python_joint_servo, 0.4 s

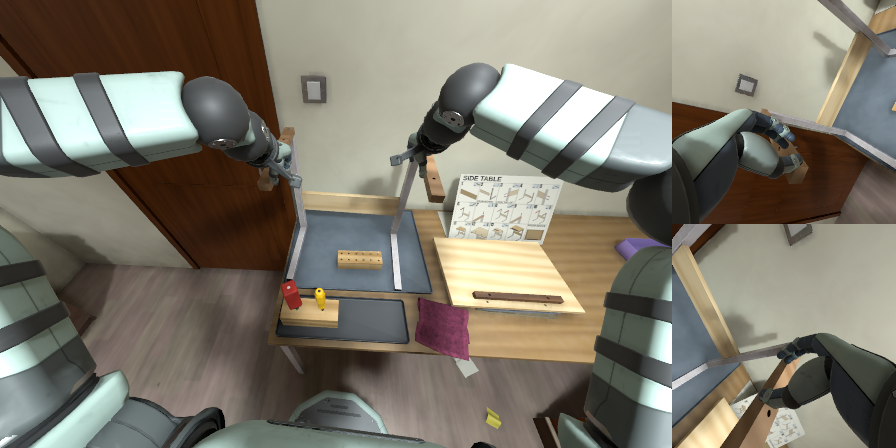R joints 131 20 66 79 68 3 -47, 626 -147 509, 17 -26 -95, 97 18 12, 48, tips 12 10 104, 20 69 105, 5 73 105, -8 34 55. L joints 148 29 55 107 64 0 -33, 545 181 512, 17 25 -95, -97 19 -13, 18, tips 13 -24 104, 20 -54 105, 5 -55 105, -8 -34 55. Torso joints 830. Base. Head 6 48. Camera 134 8 822, 67 6 -74, 10 -100 0
right.servo_j([2.290, 0.341, 1.146, 1.386, 1.187, 0.054, -0.813])
right.gripper.move(0.048)
right.move_thumb(0.012, 0.010, 0.104)
right.move_index(0.020, 0.069, 0.105)
right.move_middle(0.005, 0.073, 0.105)
right.move_ring(-0.008, 0.034, 0.055)
left.servo_j([2.581, 0.509, 0.958, 1.861, 1.110, -0.001, -0.580])
left.gripper.move(0.018)
left.move_thumb(0.013, -0.024, 0.104)
left.move_index(0.020, -0.054, 0.105)
left.move_middle(0.005, -0.055, 0.105)
left.move_ring(-0.008, -0.034, 0.055)
torso.move(0.830)
base.move(0.000, 0.000, 0.000)
head.move(0.097, 0.835)

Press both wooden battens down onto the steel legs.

right.servo_j([2.255, 0.378, 1.126, 1.454, 1.149, 0.108, -0.787])
right.gripper.move(0.022)
right.move_thumb(0.012, 0.021, 0.105)
right.move_index(0.020, 0.057, 0.105)
right.move_middle(0.005, 0.055, 0.105)
right.move_ring(-0.009, 0.034, 0.055)
left.servo_j([2.547, 0.537, 0.929, 1.920, 1.080, 0.071, -0.556])
left.move_index(0.020, -0.055, 0.105)
left.move_ring(-0.008, -0.034, 0.056)
